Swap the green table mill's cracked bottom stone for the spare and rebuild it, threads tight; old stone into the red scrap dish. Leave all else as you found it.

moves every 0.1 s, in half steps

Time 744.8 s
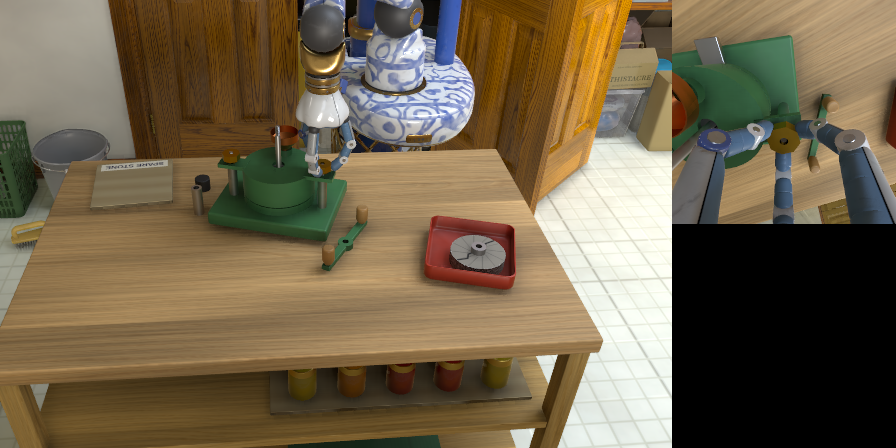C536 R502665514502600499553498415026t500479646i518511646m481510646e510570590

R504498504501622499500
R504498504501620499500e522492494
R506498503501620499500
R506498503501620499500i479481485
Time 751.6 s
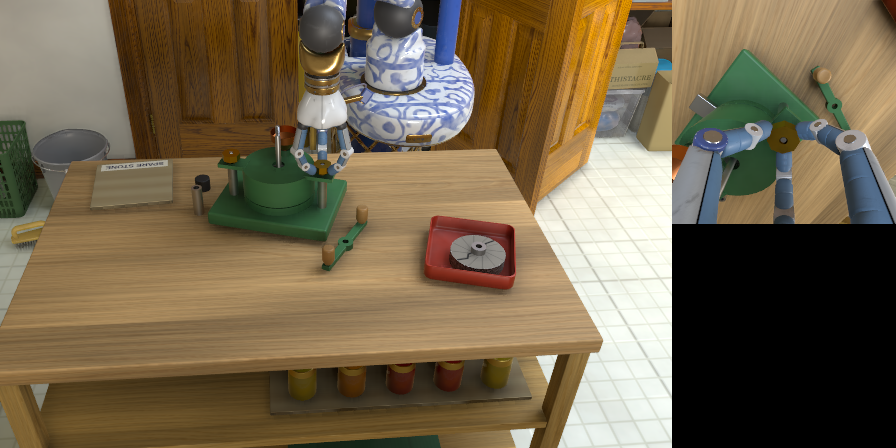C536 R502665514502600499489500401026t500478645i517512646m482511646e513569589

R503496503501620499500i486489492m517491491
R504496502501620499500
R504496502501620499500
R504496502501620499500
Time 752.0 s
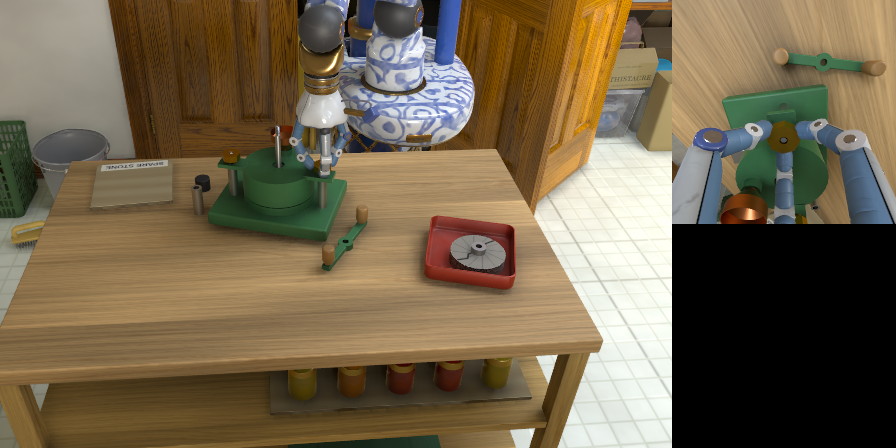C536 R501665514502600499416501446026t500478645i518511646m482511646e519568587

R504496502501622499500e520496495
R506496500501620499500
R506496500501620499500
R506496500503620500500
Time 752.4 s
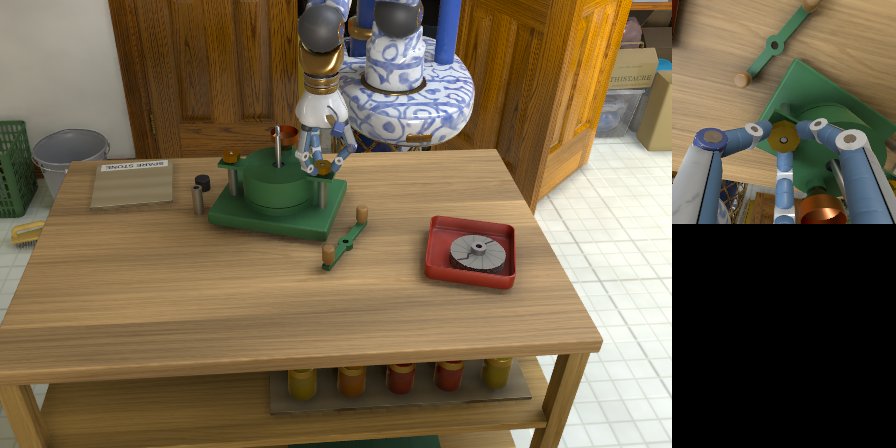C536 R502665515502600499405502532027t500478645i518511646m483511646e524567586

R506496500503620500500
R504496499500608500500t500505498i492494496m508495496
R504496499500588500500t500499500i499500500m499500500
R504496499500558500500i500501500
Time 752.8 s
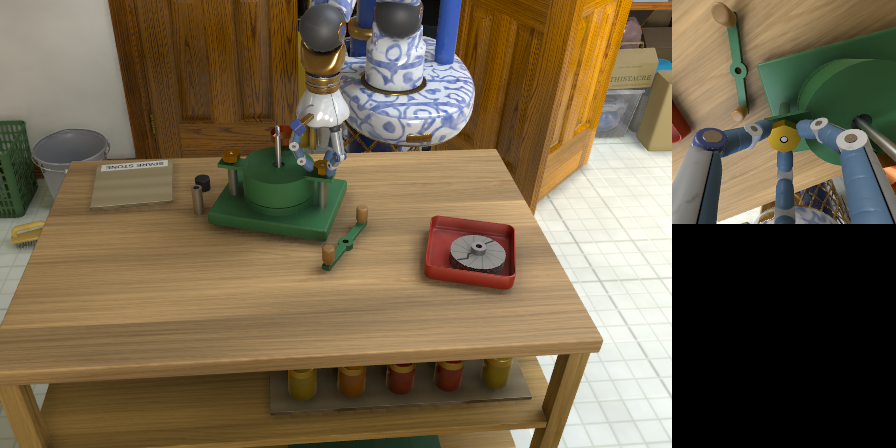C536 R502665515501600499450501587029t500477646i520512647m482512646e529567584

Rt500498500i501501500m499501500
Rt500498500i501500499m498500500
R500500500501500499500t500497500i501501499m498501500
Rt500496500i505502499m494502500
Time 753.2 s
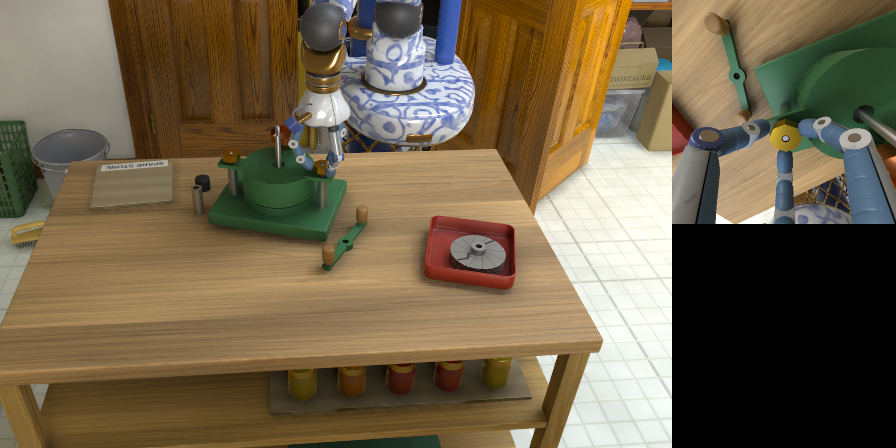C536 R502665514502600500456501590034t500475646i522514646m479513646e529567584

Rt500496501i506502500
Rt500496501i504501500
R501500501499480501500i502501501
R500500500499448501500m499501500
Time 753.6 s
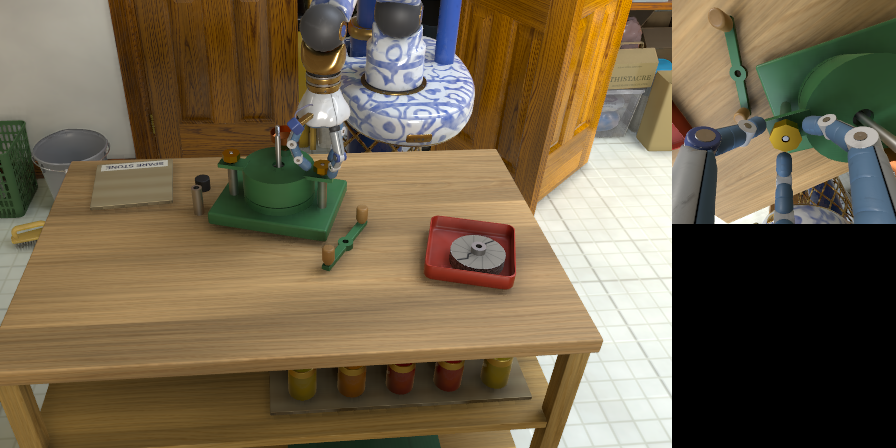C536 R502665514502600499446501584043t500470646i526515646m475515646e529567584

R500500500500416500500e477500507
R499500501500396500500m499500500
R499500501499384501500
R500498500499380501500
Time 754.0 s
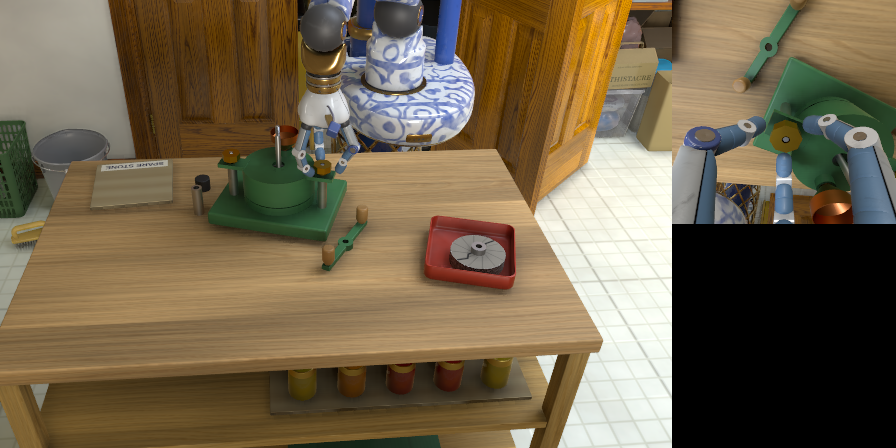C536 R502665515501600500402501522044t500470647i527516647m474515646e525567585

R500500500500380500500
R500500500499380499500
R500500500499380499500
R500500500499380501500e468504510
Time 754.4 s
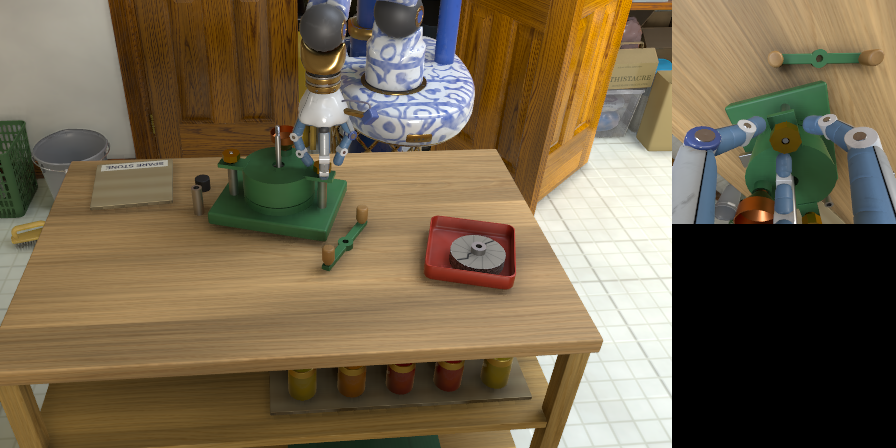C536 R502665515502600500421501438044t500470647i527516647m474515646e520568587

R500500500499380501500
R499500501500380500500
R500500500500380500500
R501500499500378500500
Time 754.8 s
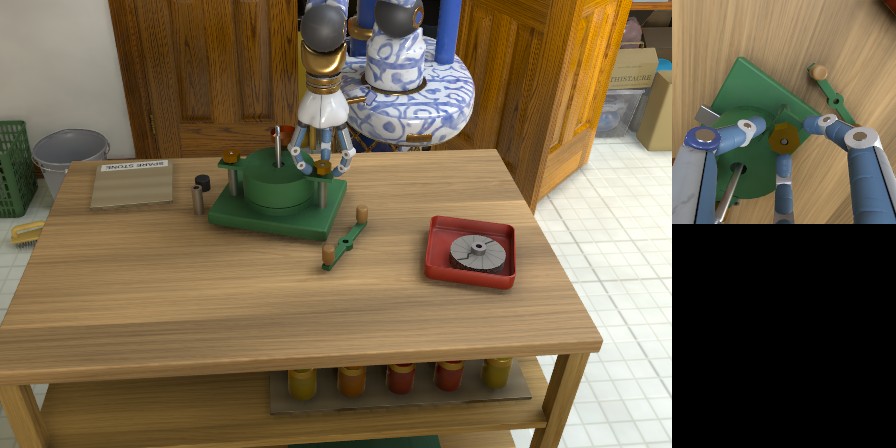C536 R502665515502600500499500400044t500470647i527516647m474515646e514569589

R500500500500380500500
R500500500499380501500
R500500500497380500500e467512511
R500500500500380500500
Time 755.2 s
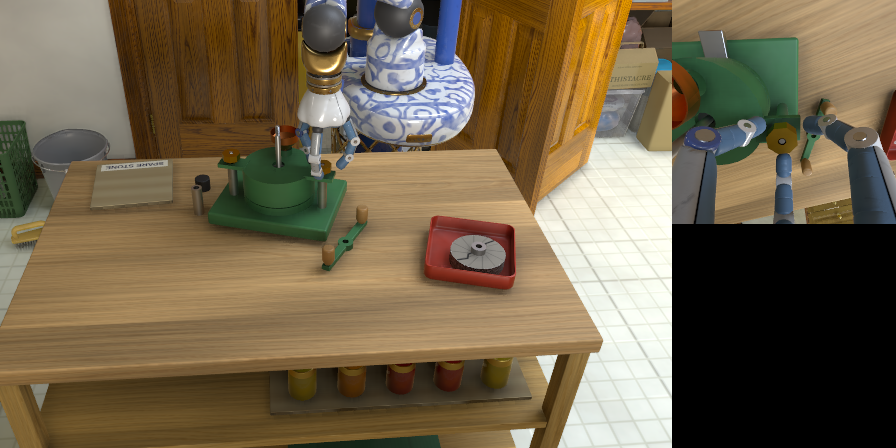C536 R502665515502600499577498436044t500470647i527516647m474515646e508570590

R499500501500380500500
R500500500500378500500
R500500500500380500500
R500500500499380501500e466518507
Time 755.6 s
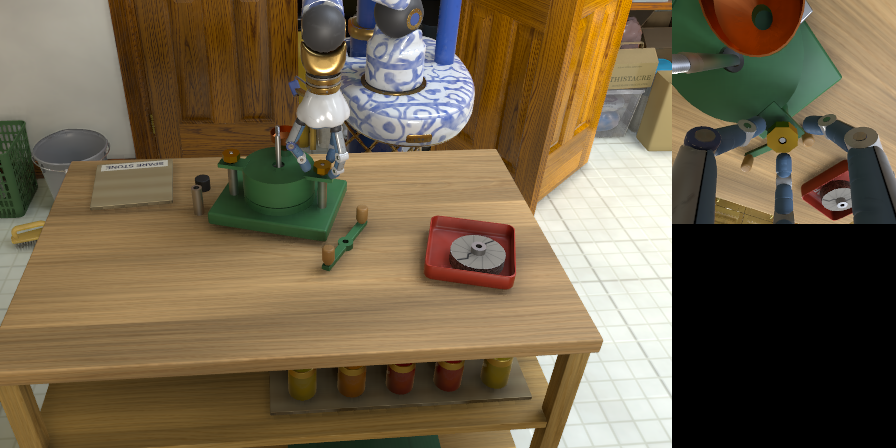C536 R502665514502600500598498520044t500470647i527516647m474515646e502574591

R500500500499380501500t500505500i495497500m504498500
R500500500500378500500
R500500500500390500500t500505500i495497500m504498500
R500500500500414500500t500505500i495497500m504498500
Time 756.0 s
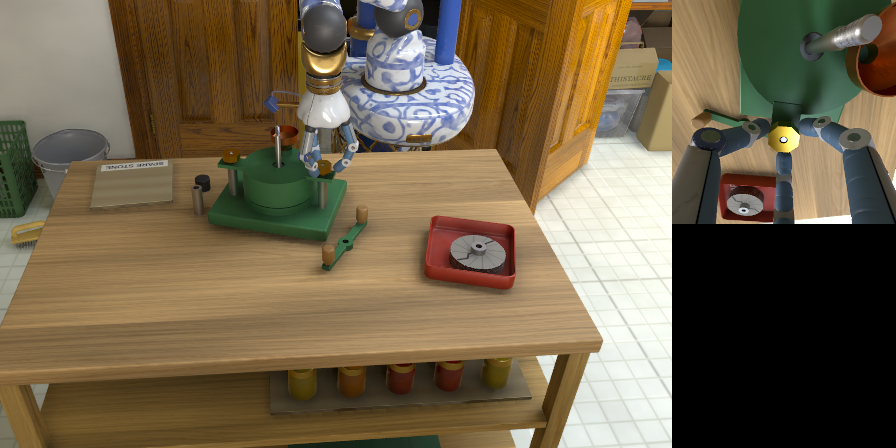C536 R502665515502600500552499586035t500475647i522513647m478513646e495578593

R500500500500444500500t500505500i495497500m504498500
R500500500500474500500t500500499i495497500m504498500
Rt500499499i499499499m504498500
Rt500504499i496497498m503498499
Rt500511497i489494495m509495496
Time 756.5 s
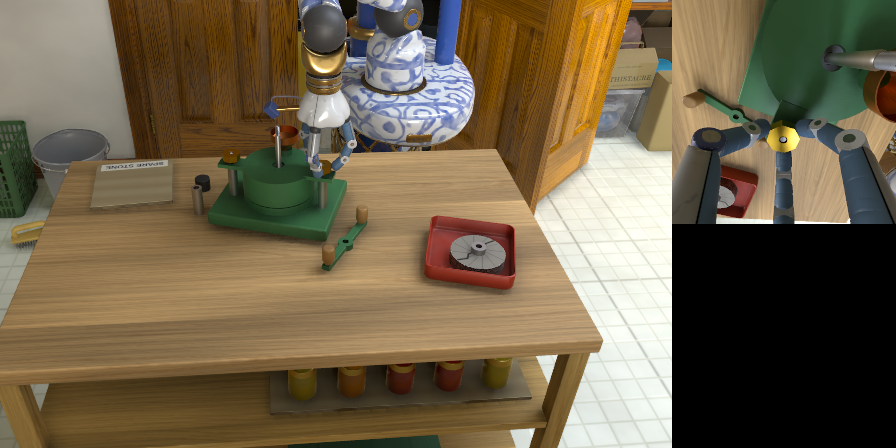C536 R502665515502600500535500594030t500476646i519511647m481511647e493579593

R500500500500518500500t500516495i482490491m516491492
R500500500500552500500t500515494i481489490m517490491
R501500501500584500500e517486498
R501500501500606500500m517491491
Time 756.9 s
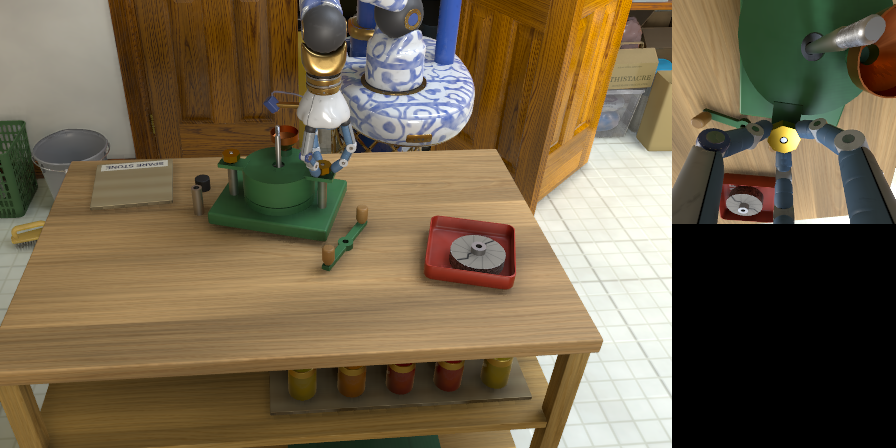C536 R502665514502600500565499576026t500478647i518511647m482510646e495577593

R501500501500618500500
R501498501500620500500
R501498501501620499500
R501498501501620499500
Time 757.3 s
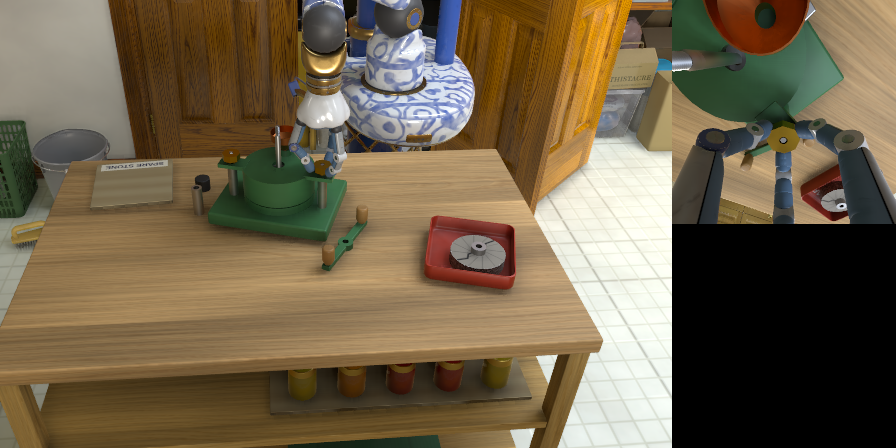C536 R502665514502600499600498499026t500478647i518511647m481510646e502573591

R501498501501620499500
R501498501500622500500e526488495
R501498501500622500500
R503498503501620499500
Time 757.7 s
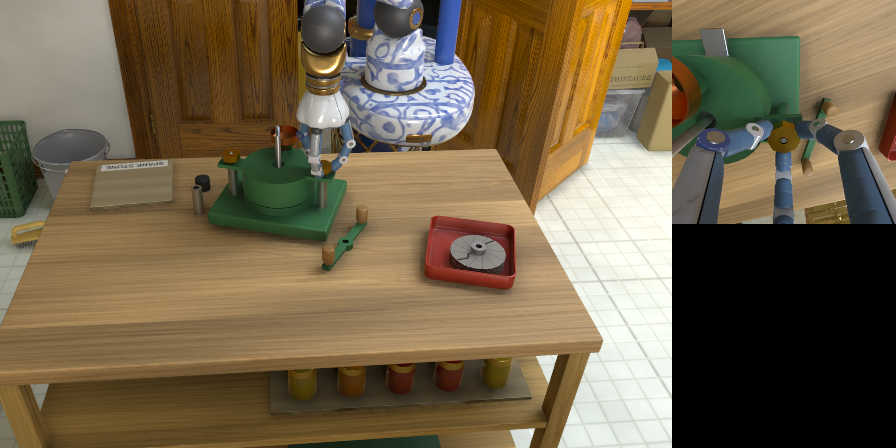C536 R502665514501600499562498421026t500478646i518511647m481510646e508571590

R503498503501620499500t500515493m518493491
R503498503501622499500
R503498503500620500500
R503498500500622500500
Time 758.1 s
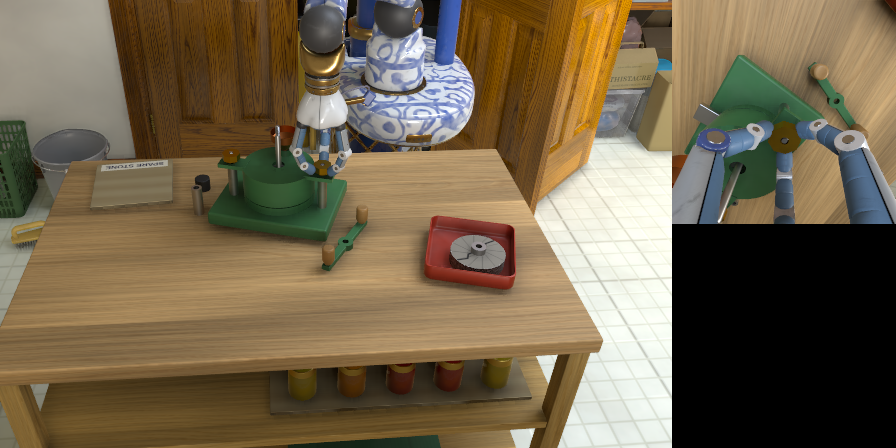C536 R502665514501600499478500402027t500479646i518512647m481511646e515569588

R503498500501620499500
R503498500501620499500
R503498500501620499500e520496495
R503498500500620500500
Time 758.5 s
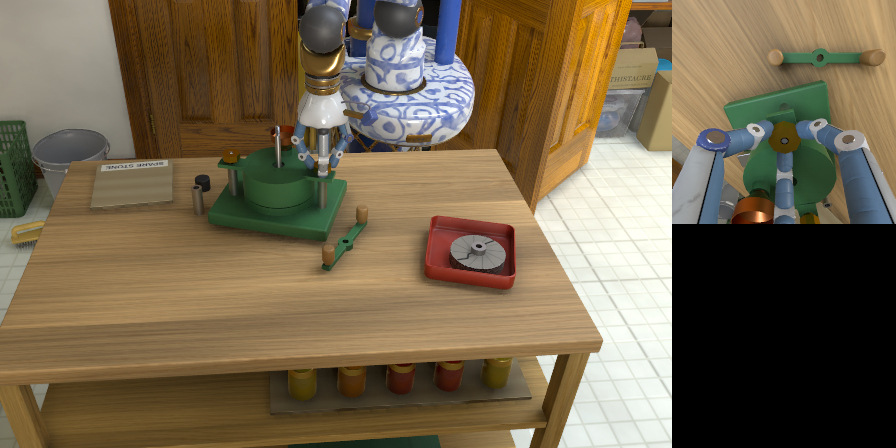C536 R502665515502600500410501455026t500479646i518512647m482512646e520568587

R503498500501622499500
R503498500501620499500
R503498500501622499500
R503496500500620500500
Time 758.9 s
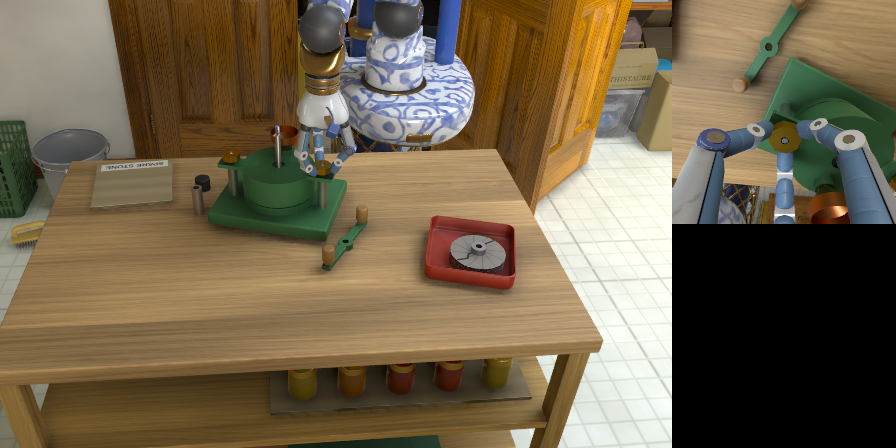C536 R502666514502600500409502542027t500479646i518512647m482512646e525567585

R501496501501608499500t500507497i490494496m509495496
R501498501501586499500t500499500i499500500m500499500
R501498501500556500500i500501500m499500500
R501498501500526500500t500499500i501501500m498501500
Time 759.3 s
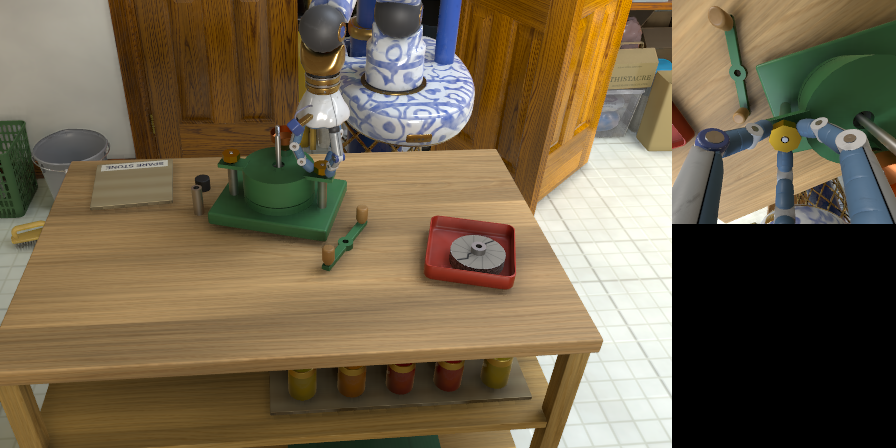C536 R502665515502600499453502588030t500477646i520512648m481512647e529567584

Rt500499500m498501500
Rt500498500i501501499m497502500
Rt500492500i506504499m494503500
Rt500493500
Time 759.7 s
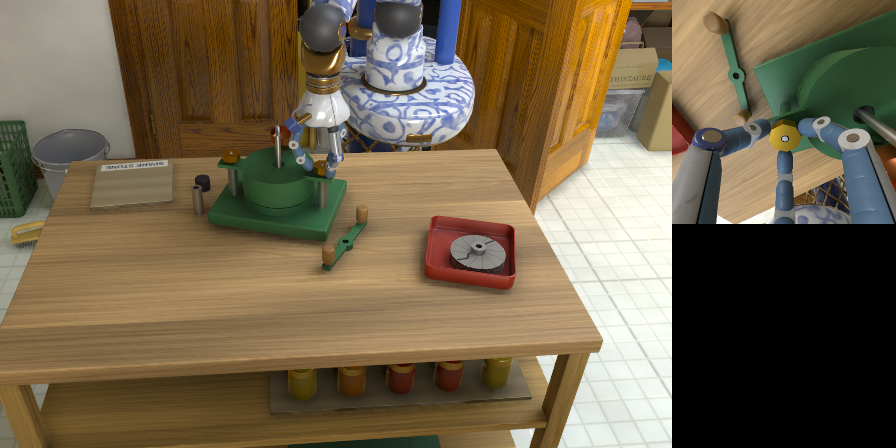C536 R502665515502600499456502590036t500474647i522514647m478514646e530567584

R500500500500488500500t500496500i504502500
R500500500500456500500t500499500i501500500e486500505
R500500500499422501500m499500500
R497498500499398501500
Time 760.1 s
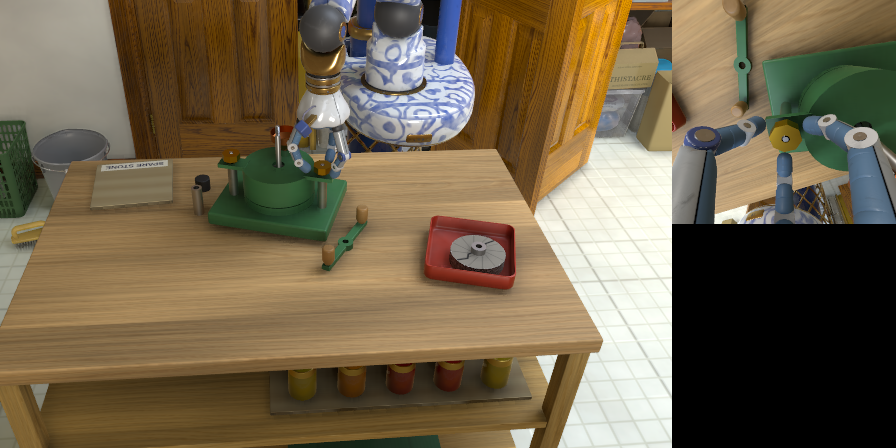C536 R502665515502600499431502572044t500470647i526516647m475516646e527567585

R500498500499384501500
R500500500499380501500
R500500500500380500500
R500500500500380500500e470504509
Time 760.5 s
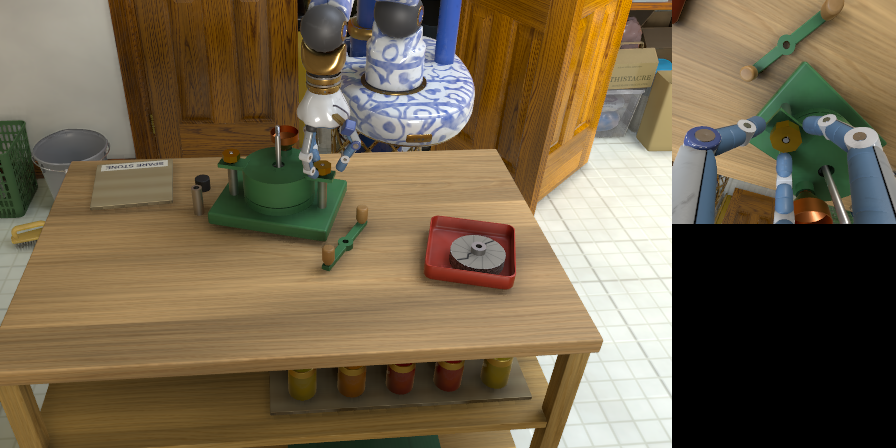C536 R502665515502600500400502493044t500470647i526516647m474515646e523567586

R497500500499380501500
R499500501499380501500
R500500500500380500500
R500500500500380500500
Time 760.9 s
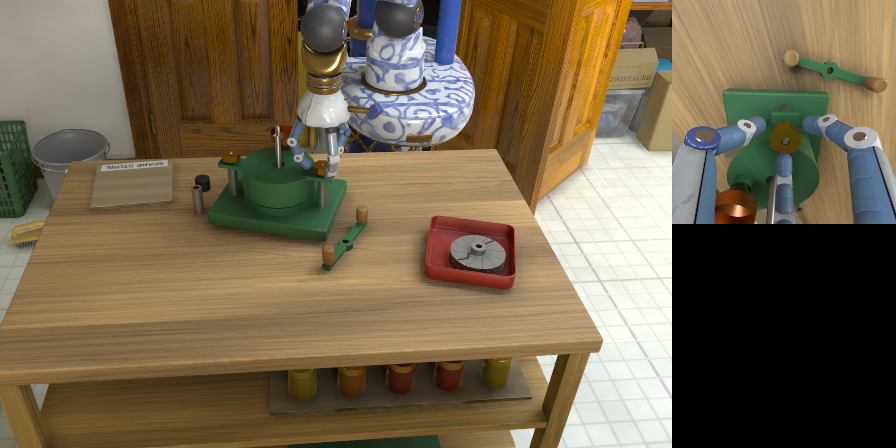C536 R502665515501600499442500418044t500470647i526516647m474515646e517568588

R500500500500378500500
R500500500500378500500e467508508
R500500500500380500500
R500500500500380500500
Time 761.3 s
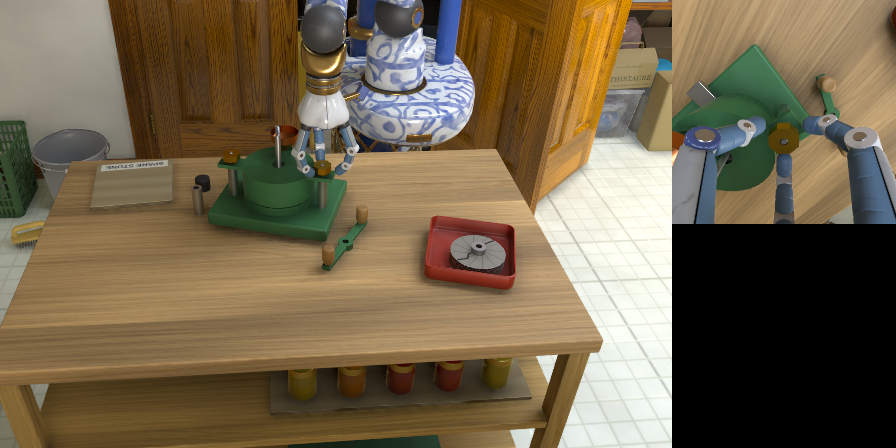C536 R502665515502600500528499404044t500470647i526516647m474515646e511569589

R501500499500380500500
R500500500500380500500
R499500501497380500500e466514510
R500500500497378500500
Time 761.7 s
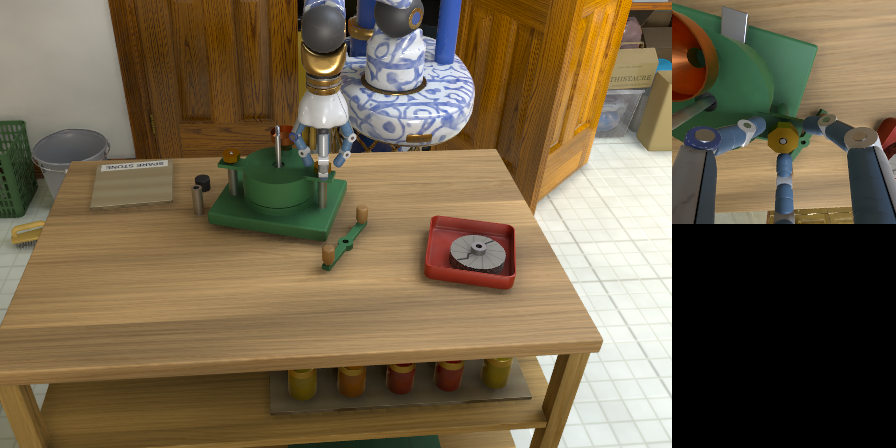C536 R502665514502600499592498461044t500470647i526516647m474515646e505572591

R500500500500378500500
R500500500500380500500
R500500500500380500500t500504500i496497500m503498500
R500500500499380501500t500505500m504497500e464522505
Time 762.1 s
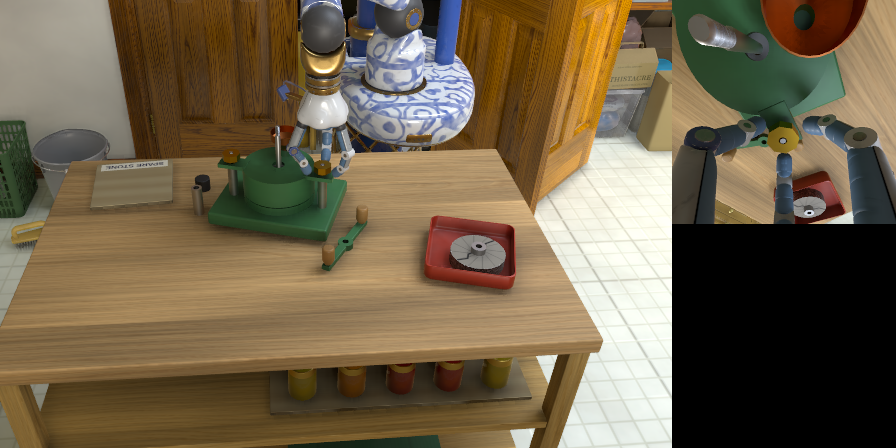C536 R502665515502600500588498548043t500471647i526515647m475515646e498576592

R501500499499388501500t500505500i496497500
R500502500500408500500t500505500i495497500m504497500
R500502500500438500500t500505500i495497500m504498500
R500500500500470500500t500499500i495497500m504498500
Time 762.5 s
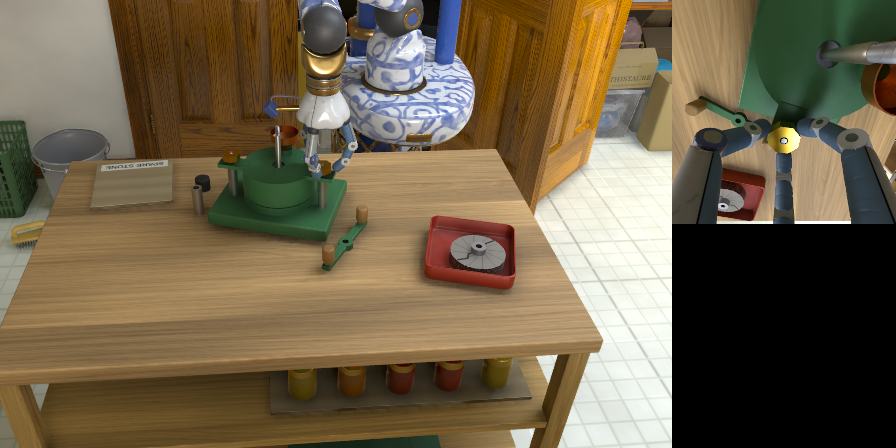C536 R502665514502600500539500592031t500476647i520512647m479512647e493579593

Rt500499500i499500500m504498500
Rt500503499i497498499m502499499
R500500500500500500500t500510497i490494495m509495496
Rt500515494i483490491m515492492
Ri482490490m516491491
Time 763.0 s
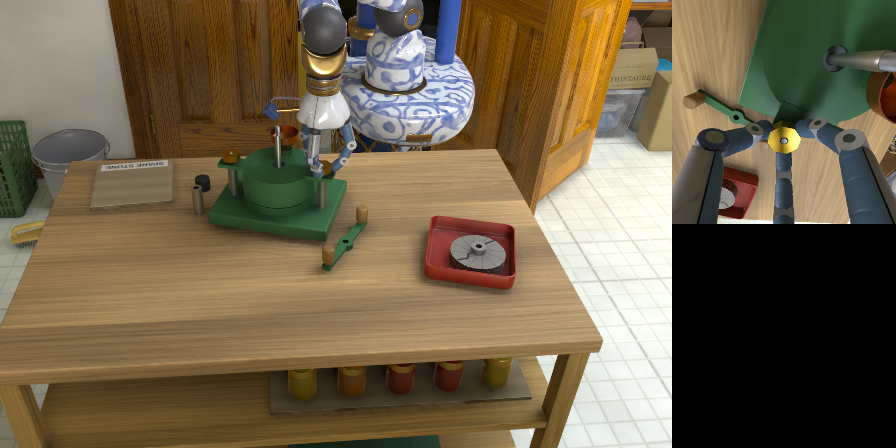C536 R502665514502600500535500594027t500478646i519511647m482510646e493580593

R500498500500514500500t500510496i486492493m512494494
R500498500500546500500
R501498501500578500500
R500498503500602500500t500511496
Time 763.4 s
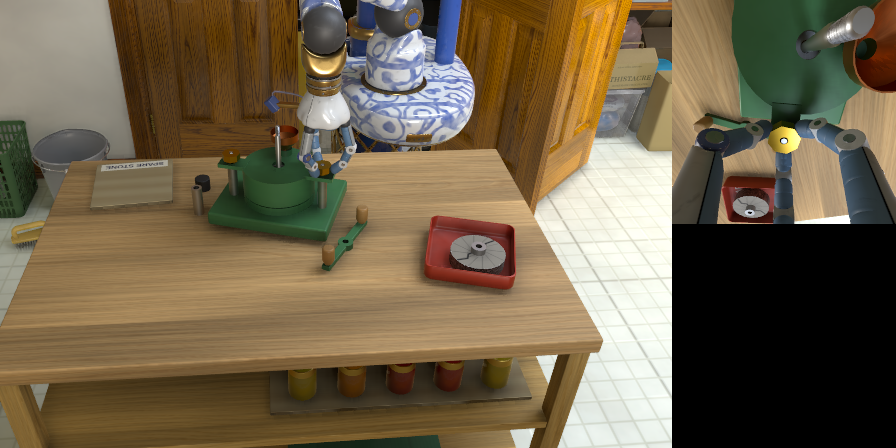C536 R502665514502600499569499572027t500478646i519511646m482510646e495578592

R500498503500614500500t500512495i484491492m514493493
R500498503501620499500t500514494i482490491m516492492e529484496
R501498501501622499500m517492491
R501498501501620499500
